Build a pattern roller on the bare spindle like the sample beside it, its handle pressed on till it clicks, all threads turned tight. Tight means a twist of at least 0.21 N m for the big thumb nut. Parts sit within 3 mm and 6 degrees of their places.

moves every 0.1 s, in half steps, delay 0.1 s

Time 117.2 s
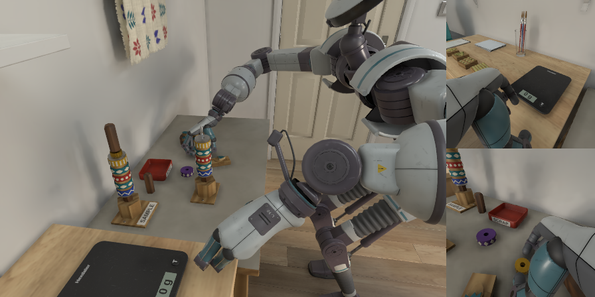C530 R474652490504588452400500491025t524527633i525590636m509554593e552586620 L497607337464587535569500572036t523481641i523403643m508446593e644543303

hold
hold
R500500500t500502500i500498500
R502498499t500505500i500495500
hold
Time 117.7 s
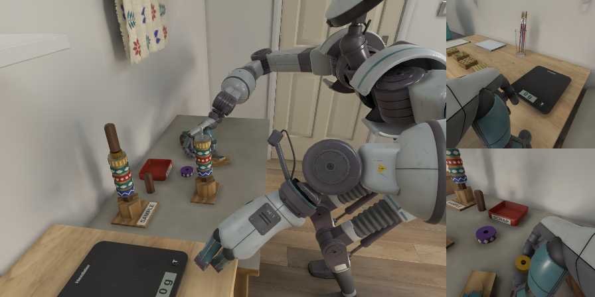C530 R474653490504588452400500492024t524527633i525589635m509554593e553586620 L497607337464587535569500572036t523481641i523403643m508446593e644543303

R501498502t500504500i501495500
Ri501495500
R498500501t500502500i501495500
Rt500502500i500495500
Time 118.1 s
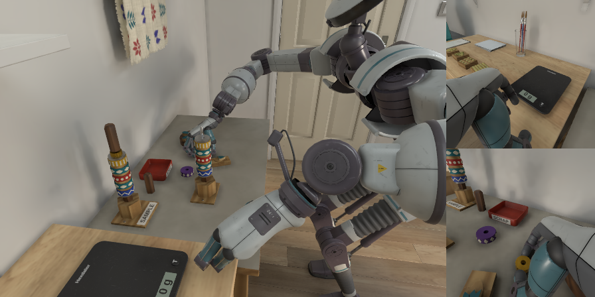C530 R474653491504588452400500492015t524532633i526582636m509554593e553586620 L497607337464587535569500572036t523481641i523403643m508446593e644543303

Rt500499499i500499499
Rt500502498i500497498m500500498
R500498500t501506498i501494497m500499496
R500486500t501509497i502492496
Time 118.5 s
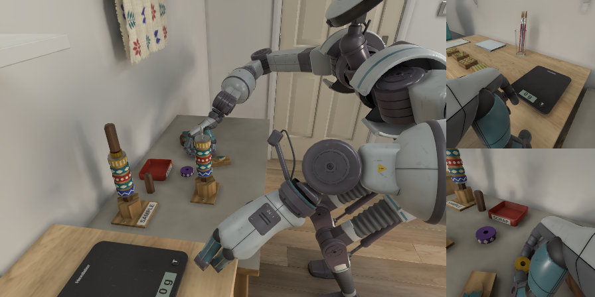C530 R474653490504588452400500492014t524532633i526580635m509554592e553586620 L497607337464587535569500572036t523481641i523403643m508446593e645543303

R500474500m500500496e498482501
R504462498501498502500t501509497i502490496m500500496e497470504
R506452495500492500500i501490497m500500496e497468504
R516438486500478500500m500500496e495456503
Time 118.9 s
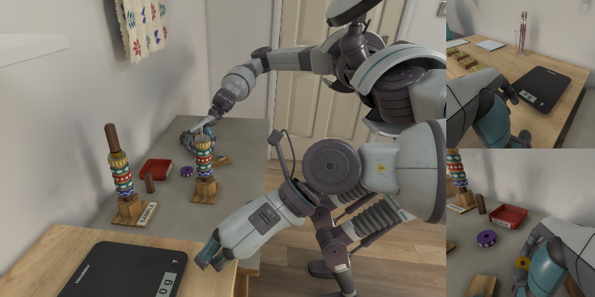C530 R474648490504588453400500491012t525534633i527580635m509554586e552582621 L497607337464587535569500572036t523481641i523403643m508446593e644543303

R521420479500466500500t500508497i501490496m500500496
R529406473500458500500
R532398469499452498500m500500496
R534394469499450498500
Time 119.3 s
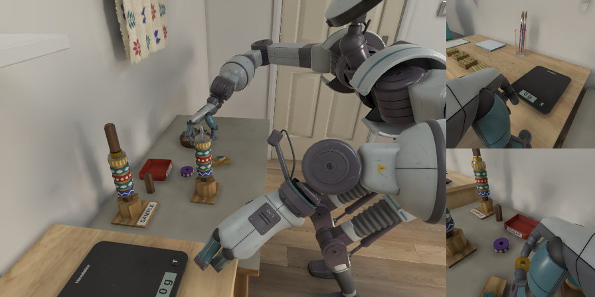C530 R480632486515588455405500468012t525534633i526580636m509554582e551570621 L497607337464587535569500572036t523481641i523403643m508446593e644543303

R534394469499448498500e481446489
R534394469499448498500m500502499e476456482
R533394467500448500500
R531398463499448498500
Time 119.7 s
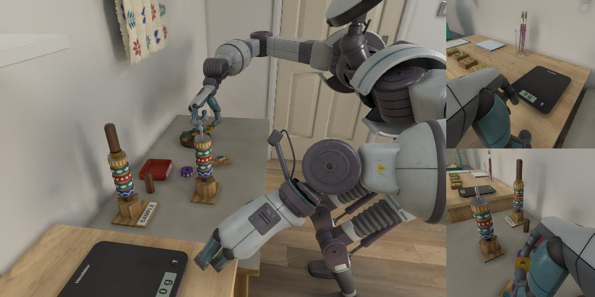C530 R487611481529588463422500438013t525534633i526580636m509555579e547561618 L497607337464587535569500572036t523481641i523403643m508446593e644542303

R529404458499448498500
R515414442499448498500e431480438
R500428425499450498500
R483448404501452497500
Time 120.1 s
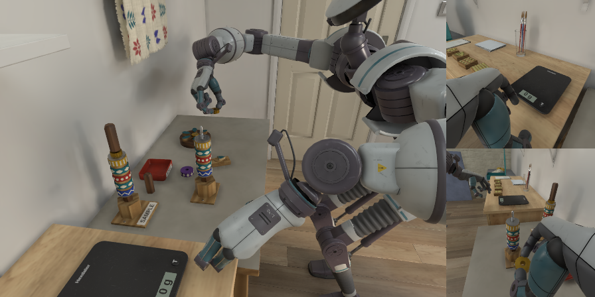C530 R492593472540588475448500415013t525534633i526580636m509556579e534558606 L497607337465587535569500572036t523481641i523403643m508446593e644543303

R471464392501454497500
R464478386499456498500e404500362
R465482388500460500500
R471490392500466500500
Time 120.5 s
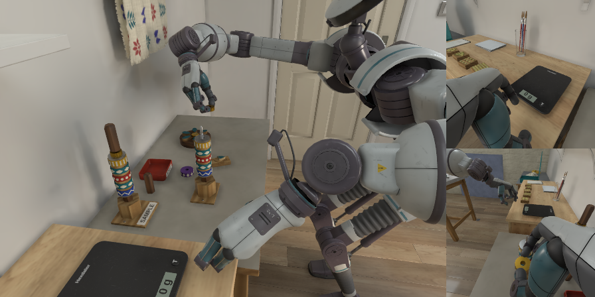C530 R486586451547588489477500403013t525534633i526580636m509556579e514557579 L497607337465587535569500572036t523481641i523403643m508446593e644542303

R480500401500472500500e444508376
R489508426500482500500e465504412
R497508453e484500452
R501504479
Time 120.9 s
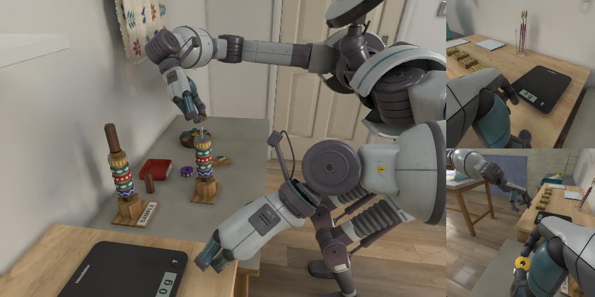C530 R483586434548587498494501400013t525534633i526580636m509556579e506558560 L497607337465587535569499572036t523481641i523403643m508446593e644543303

hold
R501500502498500501500
hold
hold
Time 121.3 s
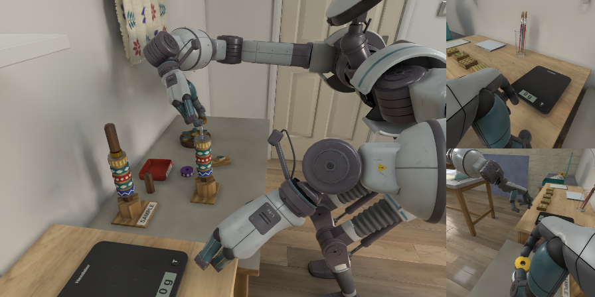C530 R483587432548588497494500400013t525534633i526580636m509556579e506559559 L497607337464587535569500572036t523481641i523403643m508446593e644542303

R500506500501500502500
R500514500502500504500
R499526498
R499532498
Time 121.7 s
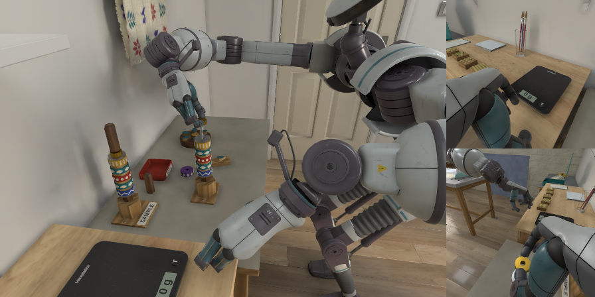C530 R483588432547588498494501400013t525534633i526580636m509556579e506560559 L497607337464587535569500572036t523481641i523403643m508446593e644542303

R500538500
R501536502e500512504
R501532502
R500522500501500502500
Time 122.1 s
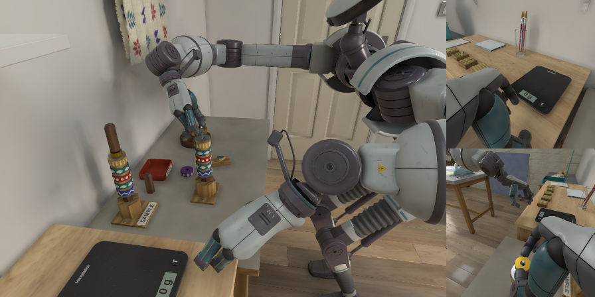C530 R483596432547588498494501400013t525534633i526580636m509556579e506563560 L497607337465587535569499572036t523481641i523403643m508446593e644543303

R499512498
hold
hold
hold
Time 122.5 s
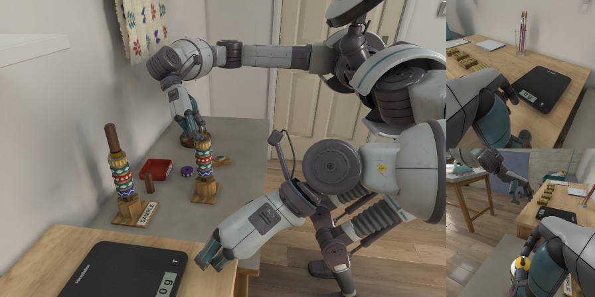C530 R483598432546589498494501400013t525534633i526580636m509556579e506564560 L497607337464587535569500572036t523481641i523403643m508446593e645543303

R501502502500524500500
R501502502500548500500
R503502505500566500500e531454576
R503502505500574500500
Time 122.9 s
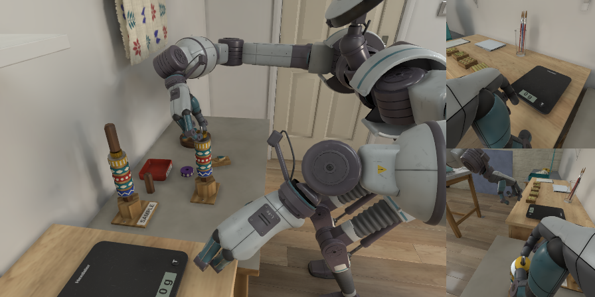C530 R483598432544589487468502405013t525534633i526580635m509556579e509560569 L497607337464587535570500572036t523481641i523403643m508446593e645543303

R503502505500574500500
R504502503498568501500
R504502503498562501500e528416527
R504504503501558502500
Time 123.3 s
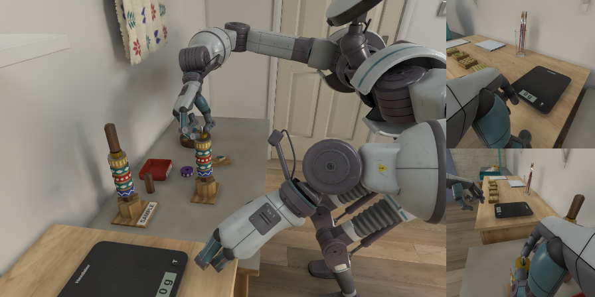C530 R483598432533589468429501430013t524534633i526580636m509556579e516544579 L497607337464587535569500572036t523481641i523403643m508446593e644543303

R504504503503556501500e512458507
R504504503502558499500e500502500
R503504501500564500500
R503504501501568502500
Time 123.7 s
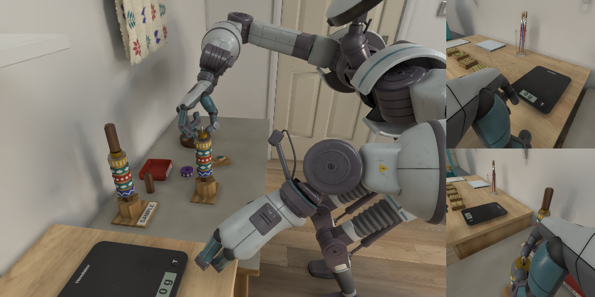C530 R483598432519589458407502463013t524534633i526580635m509556579e517540579 L497607337464587535569500572036t523481641i523403643m508446593e644542303

R504504500501574502500
R506504499501584502500e471480430
R505504497501592502500
R505504497503596501500t499508497i502489495e461464375
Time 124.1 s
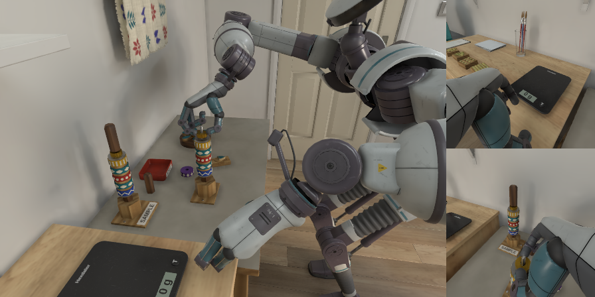C530 R483598432493588454401502517013t525534633i526580635m509556579e512537568 L497607337465587535569500572036t523481641i523403643m508446593e644543303

R505504496502596499500
R505504496503594501500e468476353
R505504496504576500500
R503502496504542500500
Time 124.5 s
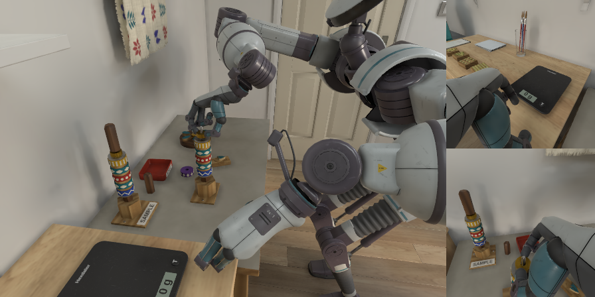C530 R482598432468588466429502570013t524535633i526580635m509556579e506532543 L497607337465587535569500572036t523481641i523403643m508446593e644543303

hold
hold
hold
hold
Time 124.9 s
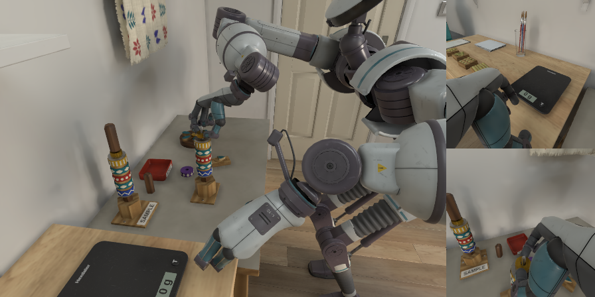C530 R482598432467589468433501574013t524535633i526580635m509556579e506533540 L497607337464587535569500572036t523481641i523403643m508446593e644543303

R501502497503496501500t500506498i501491496
R502502499504486500500t500502500i501496499
R498502501507464497500t500499500i501500500e509492542
R496502502509442491500i500501500
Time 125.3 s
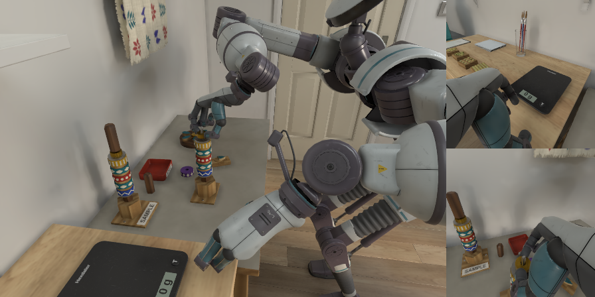C530 R483598432471590468426500567014t524534633i526580636m509556579e507532542 L497607337464587535569500572036t523481641i523403643m508446593e644543303

R494500501513418490500t499499500e522500598
R494500501516404492500t499499500i499501500e527502604
R494496501518400496500t499497500i499502500
R498498501519402498500t500495500i500504500e529496579
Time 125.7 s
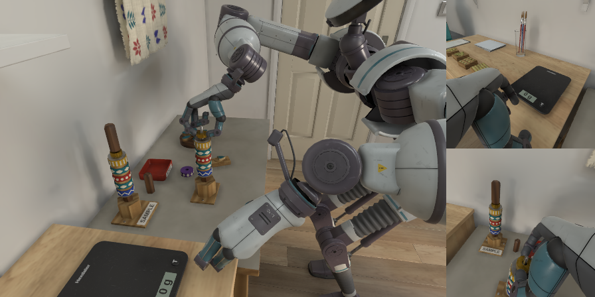C530 R483598432496595469401500513017t524532633i526583636m509556579e511532560 L497607337464587535569500572036t523481641i523403643m508446593e644543303

R497498499517406499500e526490561
R497496499514410502500t500499500
R497496499513414505500t500501500m500499506e511510532
R496496500511418508500m500498509
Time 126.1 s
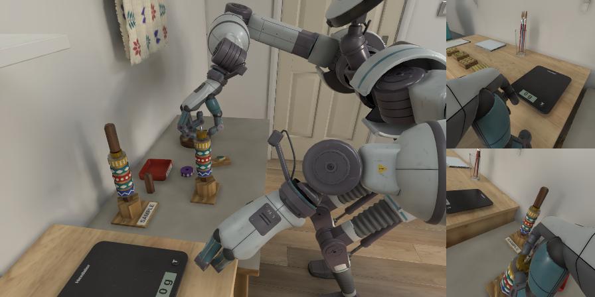C530 R483598432510598484412501453021t524529633i526586636m509555580e515531569 L497607337464587535569500572036t523481641i523403643m508446593e645543303

R496496497509420509500m500498509
R499500498509422509500m500500507e496528511
R499500498505424506500m500501505
R497498499503424505500
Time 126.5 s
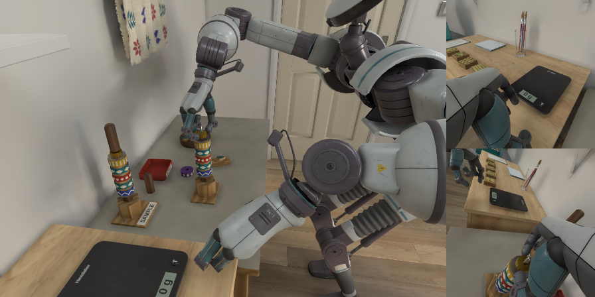C530 R483598433509600496448501415020t524529633i526586636m509554591e514536571 L497607337464587535569500572036t523481641i523403643m508446593e644543303

R497500499501424502500
R498500496500422500500e475576476
R498502496499430498500m500500501
R499500498499456498500e485536472
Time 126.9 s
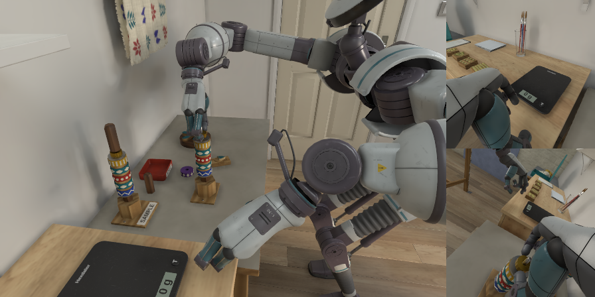C530 R482598432508600500497500400020t524529633i526586636m509555592e509550567 L497607337465587535569500572036t523481641i523403643m508446593e645543303

R502498499499482498500
hold
R503504501
Rt501501500i500499499
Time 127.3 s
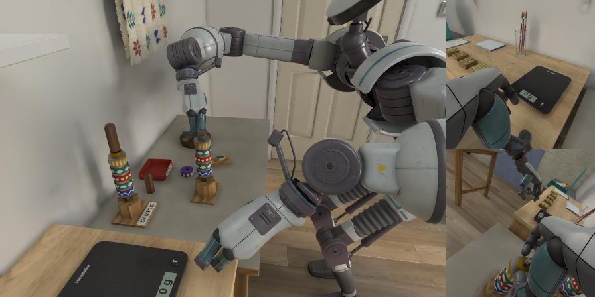C530 R483598432509600500505500400020t524529633i526586636m509555593e509552565 L497607337464587535569500572036t523481641i523403643m508446593e644542303

R497500499500504500500t501504500i500495500
R500502500500508500500t500505500i500495500
R500502500500512500500i500495500
R501502502500514500500t500503500i501495500
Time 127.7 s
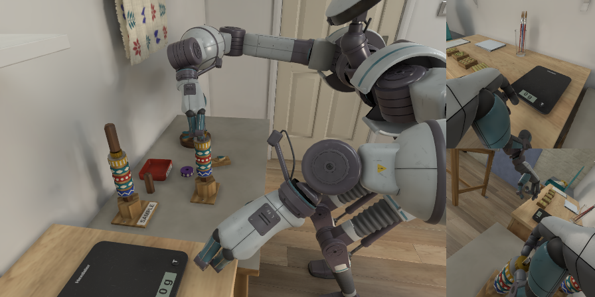C530 R482598432509600500500500400014t524533633i526582636m509555593e509551566 L497607337464587535569500572036t523481641i523403643m508446593e644542303

R501502502500528500500t501500499i501498499m500500499
R499502503500550500500t501503498i501495497m500500496e518450525
R501500502500566500500t501506497i501493496
R503498501500570500500m500500496
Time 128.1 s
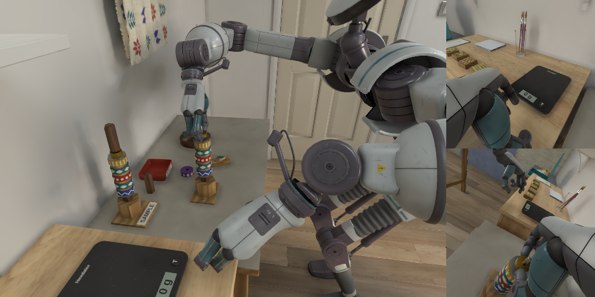C530 R482599433509600498471501404013t524534633i526580635m509555590e512542570 L497607337464587535569500572036t523481641i523403643m508446593e644542303

R503500501501572502500t501507498i501491498m500500496
R501500502501572502500t501507498i501491497m500500496e505474496
R501500502501574502500m500500496e495500489
R501502502500578500500m500500496
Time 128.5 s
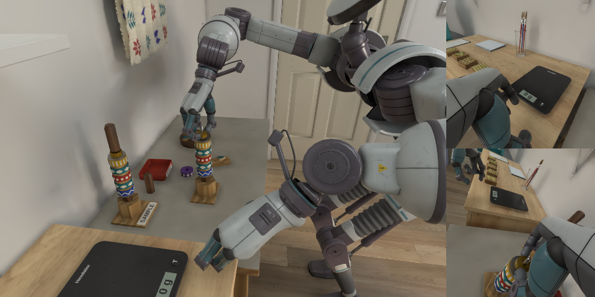C530 R483598433507600494429501430013t524534633i526580635m509555585e513536570 L497607337464587535569500572036t523481641i523403643m508446593e644542303

R501502502501586502500
R504502500503592501500m500500496e486456429
R504502498503600501500
R504502498503606501500e481456385
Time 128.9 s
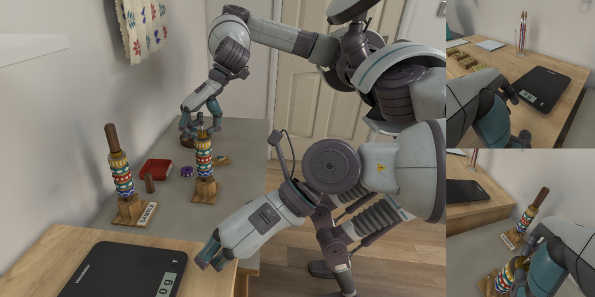C530 R483598433503600491401501484013t525534633i526580635m509555580e511529558 L497607337465587535569500572036t523481641i523403643m508446593e644542303

R504502498503612501500m500501498
R504502498504616500500e483472366
R504502498504616500500e493466364
R505500496506608499500e508446368
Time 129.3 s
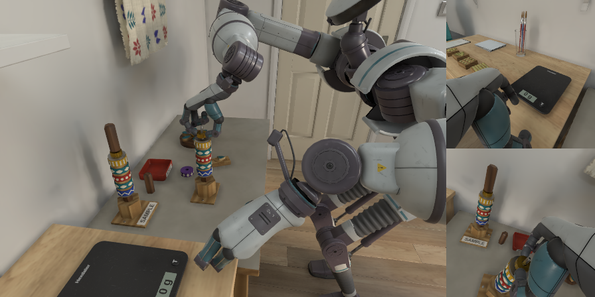C530 R483599433495599491419501558013t525534633i526580635m509556578e508523535 L497607337465587535569500572036t523481641i523403643m508446593e644542303

R503500496504574500500e514452407
hold
R501500502502508499500
hold
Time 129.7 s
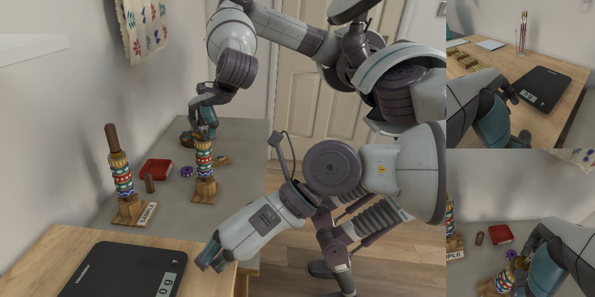C530 R483599433493600495442500581013t525534633i526580635m509556578e510517523 L497607337464587535569500572036t523481641i523403643m508446593e644542303

hold
hold
R502502499500494500500t500504498i501495498
R502502499500486500500t500501500i500499500
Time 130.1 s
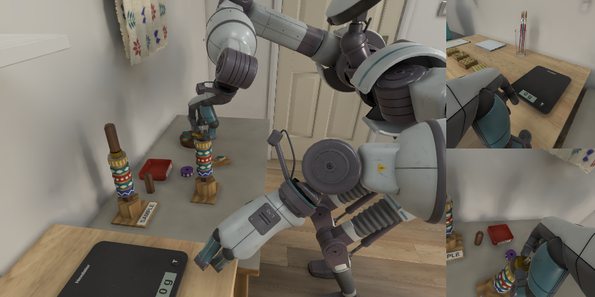C530 R483599432493600495441500581013t525534633i526580635m509556578e510517523 L497607337464587535569500572036t523481641i523403643m508446593e644542303

R501502502500464500500t500499500i500501500
R498500501500438500500e505494557
R497498504499410498500t500498500
R497496504497394499500i500501500e512506618
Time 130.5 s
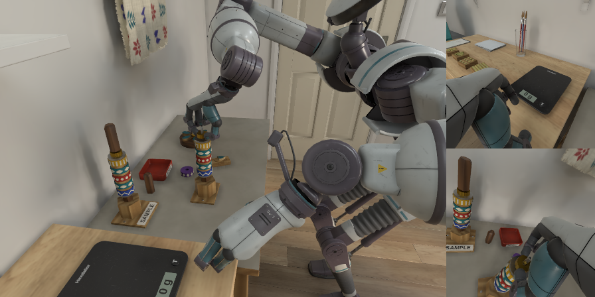C530 R483599432496600493415500553015t525533633i526582636m509556578e510517533 L497607337464587535569500572036t523481641i523403643m508446593e644542303

R497496504497384499500t500495501i500504500
R497498504498384501500e516532632
R496500502497390499500t500498500m500500501
R496500502496398500500i499502500m500499504e520532599
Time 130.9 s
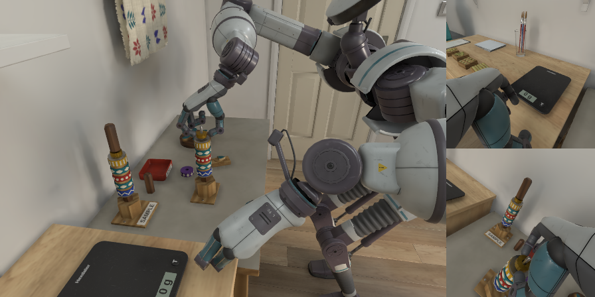C530 R483598433502600493402501478022t525528634i526585636m509556579e513522557 L497607337464587535569500572036t523481641i523403643m508446593e644542303

R496500500496408500500t499501499m500498508e519526577
R497498499496418500500m500498509
R497500499497424499500m500500509
R496500500496428497500e496550529
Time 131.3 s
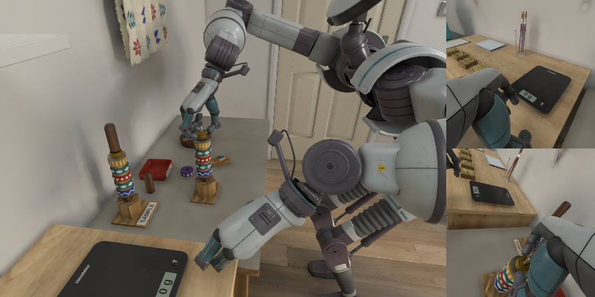C530 R483598432506600495431501428020t524529633i525587636m509554589e515528568 L497607337464587535569500572036t523481641i523403643m508446593e644542303

R496500500496428497500m500501504
R498500501497430499500
R500502500499428498500
R499500498499424498500e475576474
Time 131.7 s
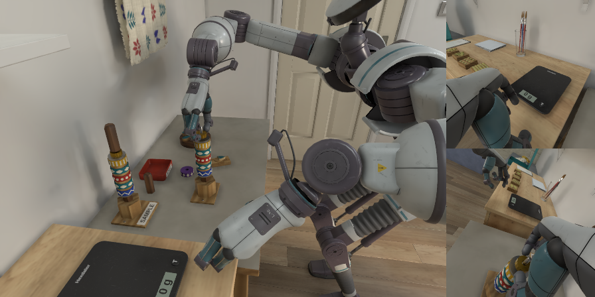C530 R483598433508600498473500404021t524529633i525587636m509555592e512541570 L497607337464587535569500572036t523481641i523403643m508446593e644542303

R498500496499432498500
R498500496499458498500
hold
hold
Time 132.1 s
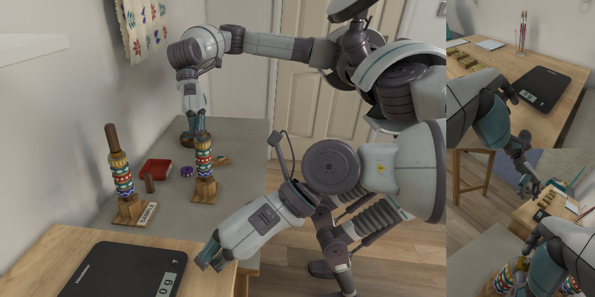C530 R482598432509600500504500400021t524529633i525587636m509555592e509549565 L497607337465587535569499572036t523481641i523403643m508446593e644541303

R501498502500500500500
hold
R500502500500502500500t500502500i500497500
R500502500500506500500t500505500i501494500
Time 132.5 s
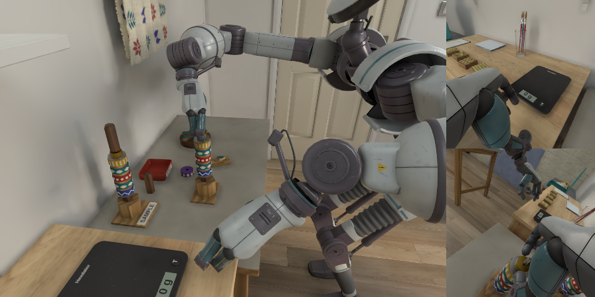C530 R483598432509600500504500400020t524530633i525586636m509555592e509549565 L497607337464587535569500572036t523481641i523403643m508446593e644541303

R500502500500510500500
R500502500500512500500i501494500
R500502500500520500500t500498500i500499500
R499500503500538500500t500501499i500497498m500500499
